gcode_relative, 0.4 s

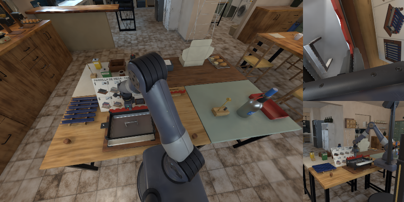R 470 244 145, 0 1 -100, 100 0 0, 5. Base. Head -8 52. Camera 16 144 793, 61 -9 -79, -14 -99 0

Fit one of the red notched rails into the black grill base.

G91 G1 X-0.4 Y0.3 Z-3.2 A0.0 B0.0 C0.0 S0.0
